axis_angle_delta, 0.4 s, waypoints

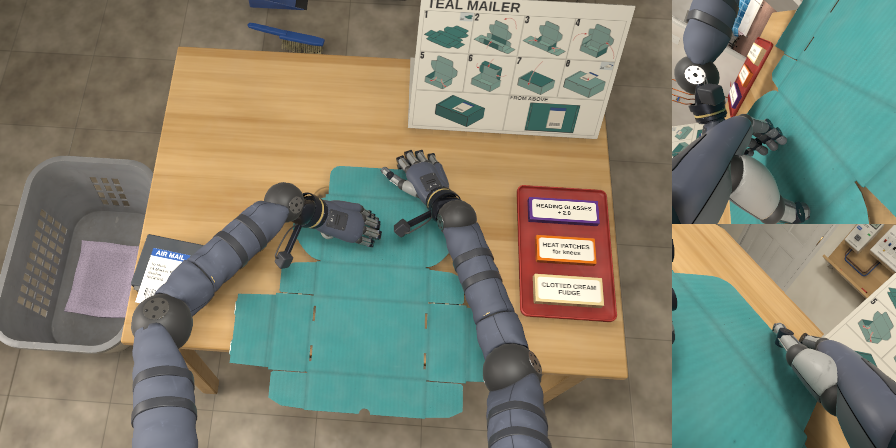R 779 -107 738, 27 11 -96, 88 37 29, 0, tips 65 95 80, 23 80 105, 5 84 111, -13 79 106, -32 69 91. L 645 22 776, 27 -10 -96, 20 98 -4, 75, tips 15 -2 124, 21 -92 125, 4 -92 125, -12 -93 122, -28 -94 107. Base. Camera 95 11 2124, 39 3 -92, 5 -100 -1

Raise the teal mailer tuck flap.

right position: 0.1 0.0 0.1; thumb: 0.0 0.0 -0.1; index: 0.0 0.0 0.0; middle: 0.0 0.0 0.0; ring: 0.0 0.0 -0.1; little: 0.1 0.0 0.0
left position: 0.1 0.0 -3.1; rotation: 0.39 -0.79 0.47 0.3; gripper: 7.6; thumb: 0.0 0.0 0.0; index: 0.0 0.1 0.0; middle: 0.0 0.0 0.0; ring: 0.0 0.0 0.0; little: 0.0 0.0 0.0
base: 0.0 0.0 0.0
